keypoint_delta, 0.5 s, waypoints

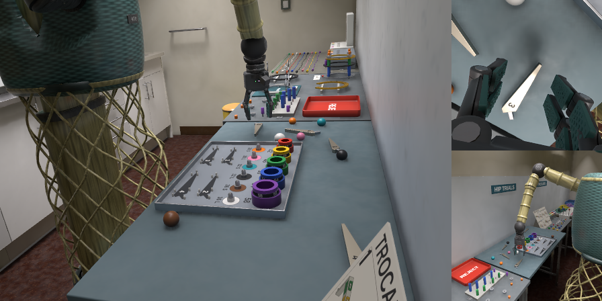R 83 351 1271, 0 100 0, -100 0 -7, 62. Base. Camera 431, -3 35 93, 100 9 0

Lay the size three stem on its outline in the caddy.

R494507537500501503501501501 B500500500
